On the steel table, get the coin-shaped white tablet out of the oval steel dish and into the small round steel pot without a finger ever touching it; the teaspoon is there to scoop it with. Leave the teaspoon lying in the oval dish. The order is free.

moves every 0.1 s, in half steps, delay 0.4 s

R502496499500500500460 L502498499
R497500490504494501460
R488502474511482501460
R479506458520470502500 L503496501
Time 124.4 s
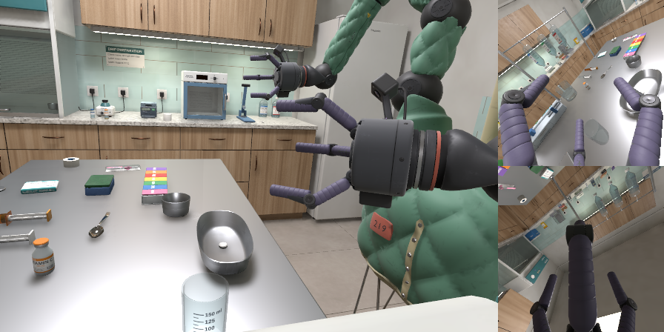C515 R496502485403507476524497403102e596422482 L509523349411507545545514588102e599439317

R474508450523464501500
R473512448526462502460
R474514445526460502460
R477518446526460504466
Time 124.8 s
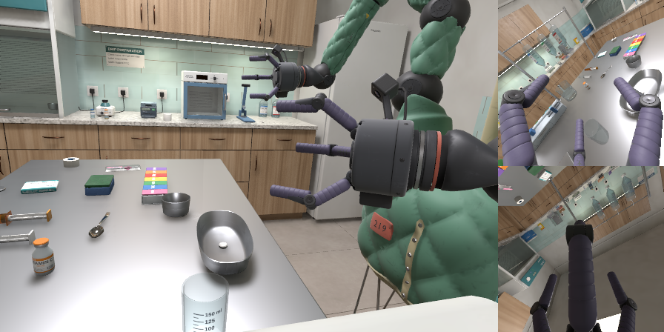C515 R495502483405508470530500404100e595422483 L509523349411507545545514588102e599439316

R479520446526460504500
R480522450527460506500
R483524451529460506500
R483526453530462508500
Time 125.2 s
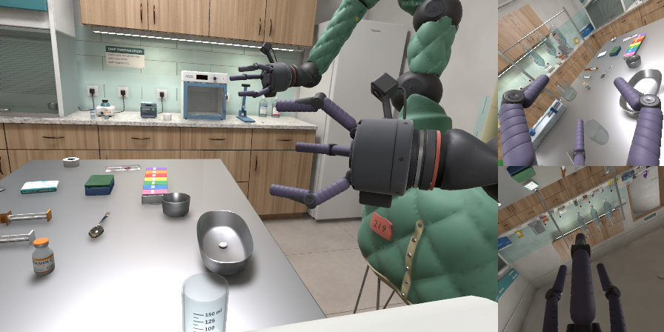C515 R490505474414513451550515415060e590424486 L509523349411507545545514588102e600439317

R485526452530462508500
R486528454528462508500
R487530458528462510500
R487532460528462510500
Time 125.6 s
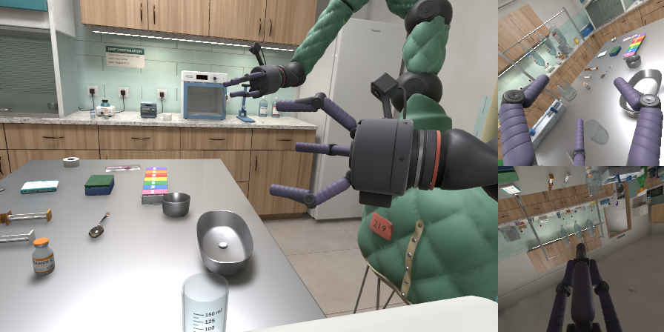C515 R486509465427520435568529432028e583427490 L509523349411507545545514588102e600439317

R488534462528462510500
R489534464529464512500
R489534466529464512500
R488536468529464514500
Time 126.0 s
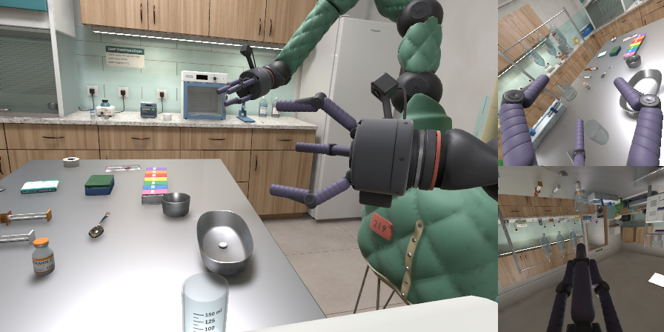C515 R483515457441528424578543455028e576430492 L509523349411507545545514588102e600439317

R487538471529464514500
R485538473528464514500
R486538475528464514500
R484538476528464514500
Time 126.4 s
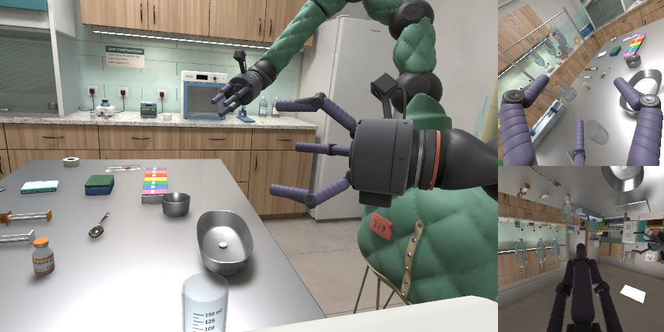C515 R481521451456538418582554481028e568433492 L509523349411507545545514588102e600439317

R483538478528466516500
R481538479528466516500
R479540479529466518500
R477540480529464518500
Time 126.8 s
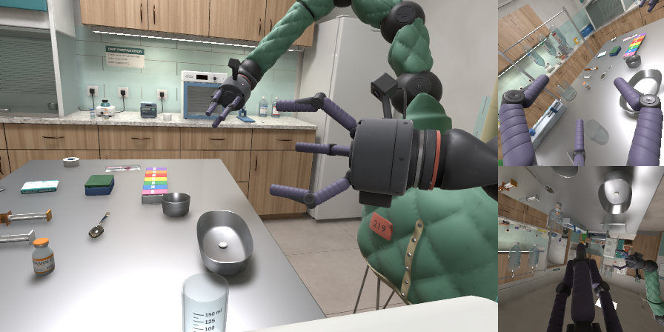C515 R478528447471549418579561508028e560437492 L509523349411507545545514588102e600439317

R475538481529464518500
R474536483529466518500
R472536484527466519500
R470536484527466519500
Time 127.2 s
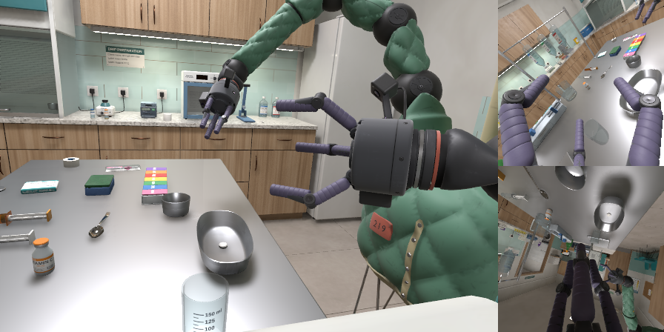C515 R473536443483561423566565537028e551442489 L509523349411507545545514588102e600439317

R467536483527466521500
R466534484527466521500
R464532484527466521500
R461530483527466521500
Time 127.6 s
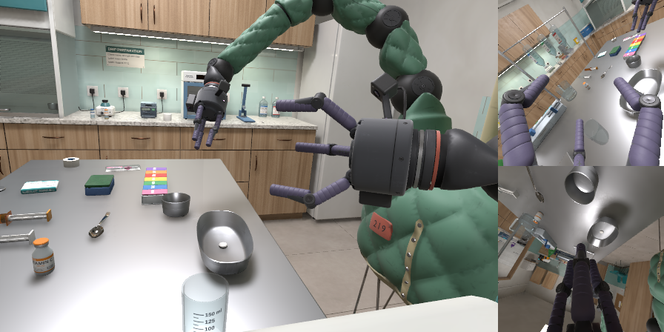C515 R469542440491570430551564557028e545445486 L509523349411507545545514588102e600439317

R459528481526466523500
R459526481526466523500
R456524480526466523500
R454524481526468523500
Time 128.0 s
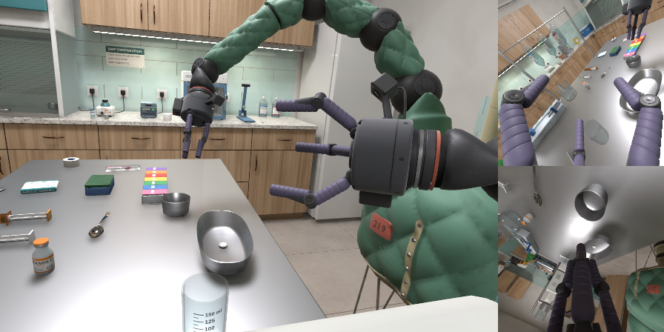C515 R463549437495580440530558575028e539449482 L509523349411507545545514588102e600439317

R451522478526468523500
R451520478526468523500
R450516474526466523500
R449514472527466525500
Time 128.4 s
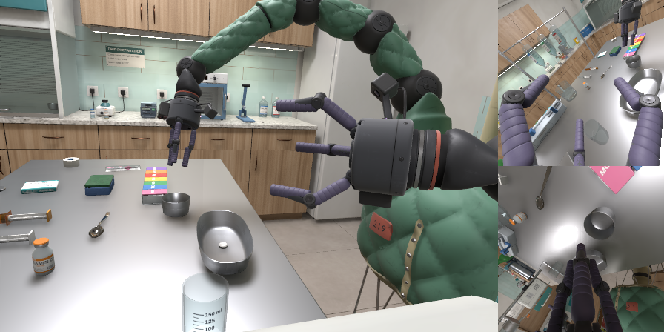C515 R455554434495588452506548587028e533453476 L509523349411507545545514588102e600439317

R447512471527468525500
R446510469525468526500
R446506467525468526500
R447504464525466526500
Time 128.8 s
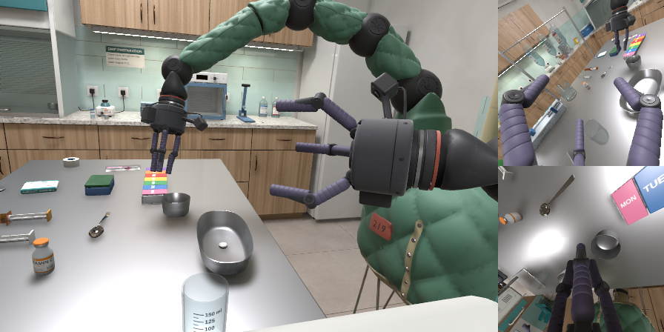C515 R445558430491594466480532593028e526458467 L509523349411507545545514588102e600439317

R446500462525466526500
R445502458526468523500
R444504455526468523500
R451526457521472514500
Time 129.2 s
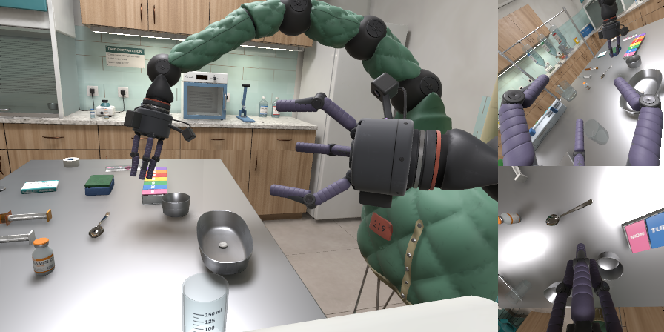C515 R437560425483596476461516591028e523462462 L509523349411507545545514588102e600439317

R460554466512478498500
R476572478504486486500
R485570486501492483500
R493548492498496488500
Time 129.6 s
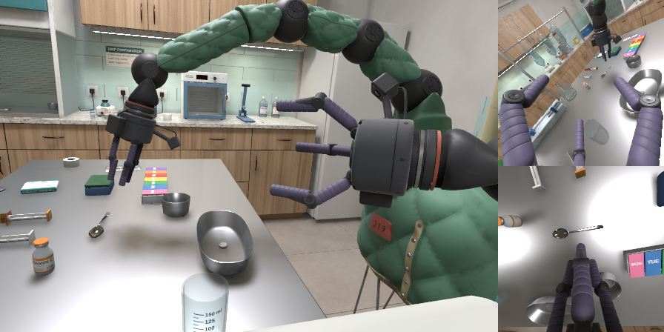C515 R427561418474596486443496582028e520467453 L509523349411507545545514588102e600439317

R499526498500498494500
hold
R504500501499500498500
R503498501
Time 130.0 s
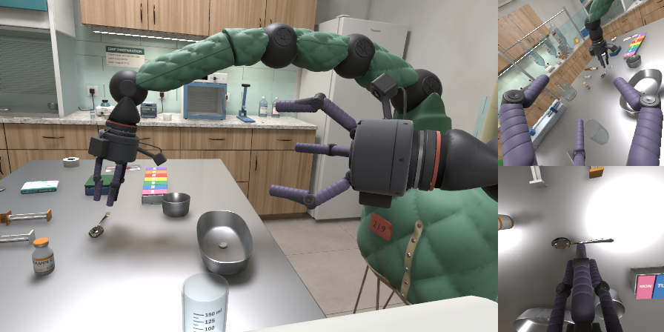C515 R422572413482598488436498577028e514483445 L509523349411507545545514588102e600439317

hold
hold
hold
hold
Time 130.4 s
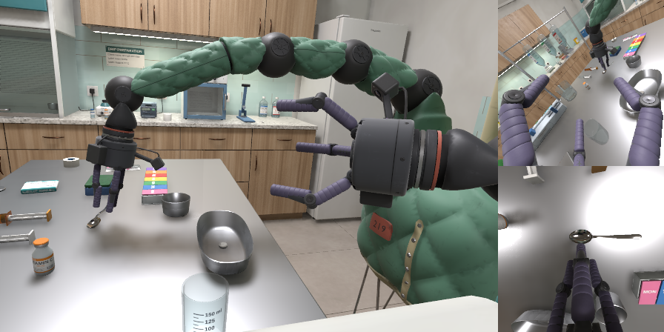C515 R422575413484598487436500577028e512488444 L509523349411507545545514588102e600439317

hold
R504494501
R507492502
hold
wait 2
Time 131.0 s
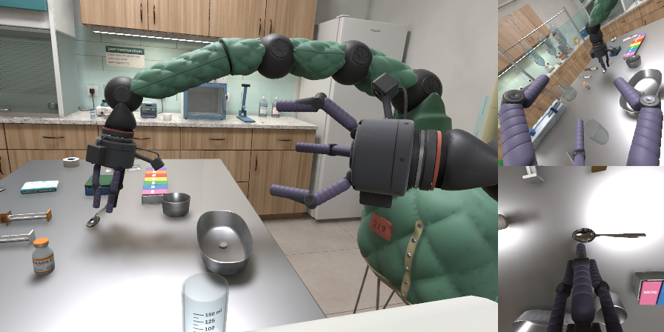C515 R422575413485598487436500577028e512489444 L509523349411507545545514588102e600439317

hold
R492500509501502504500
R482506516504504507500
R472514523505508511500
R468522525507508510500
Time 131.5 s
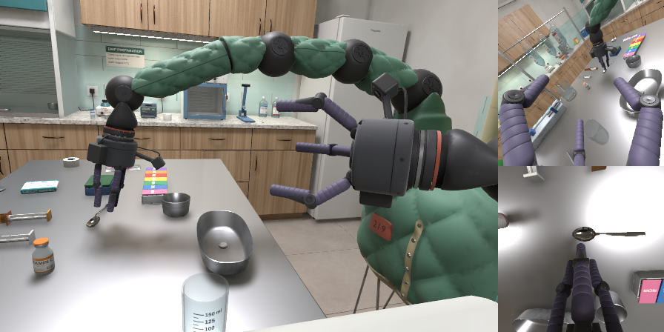C515 R422574413485598487436500577028e513487444 L509523349411507545545514588102e600439317

R471526522505508509500
R480526517504506507500
R491522511
R500518508
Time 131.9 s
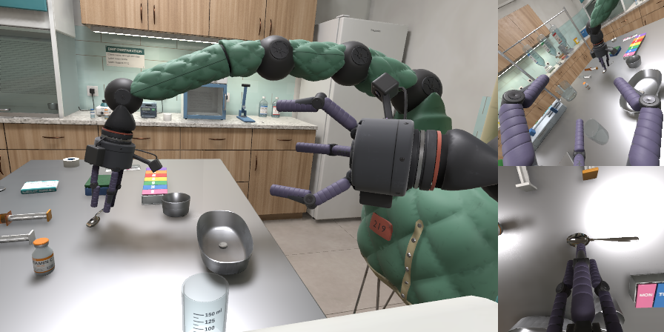C515 R418577416480597491439495579028e512491444 L509523349411507545545514588102e600439317

R508514504
R509512503
hold
hold
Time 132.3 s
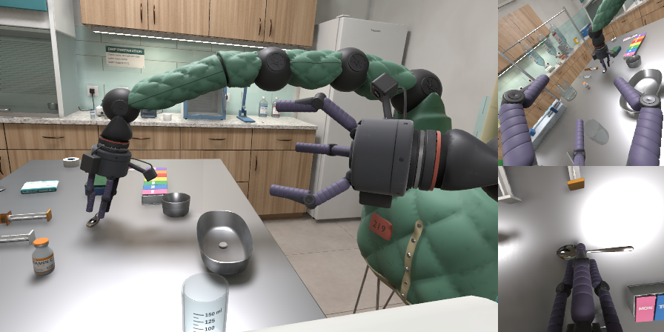C515 R415581418477597493441492580028e511496443 L509523349411507545545514588102e600439317

R504492501
R504486501
R504482511497498499500
R503482522495498497500
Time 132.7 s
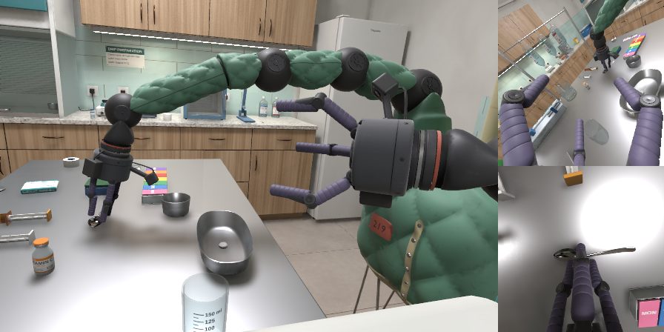C515 R416583419477597493441491580028e511496444 L509523349411507545545514588102e600439317

R501488531492498496500
R501498531491500497500
R502508520493500498500
R502514512
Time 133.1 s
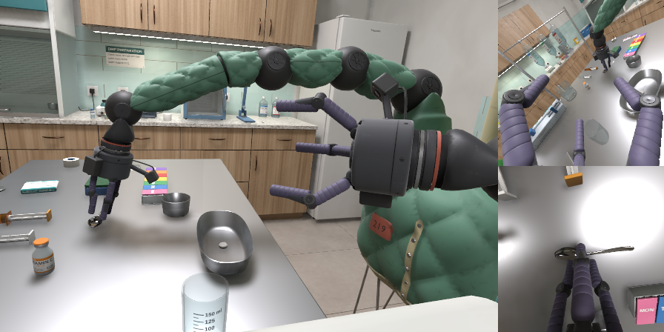C515 R416582419477597492440492580028e511495444 L509523349411507545545514588102e600439317

R501516502
R500514500
R501510497
R502504499
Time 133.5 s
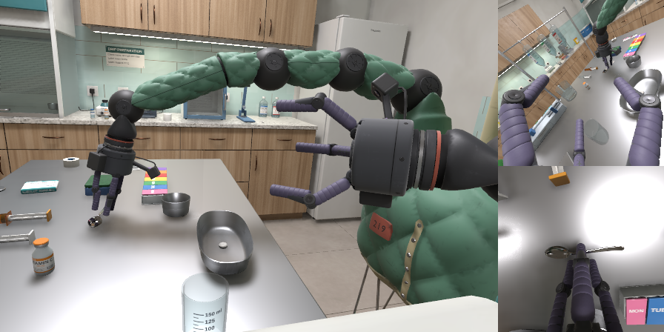C515 R416582424479597488440497580028e511496448 L509523349411507545545514588102e600439317

hold
hold
R500502500500500500479
R499500498
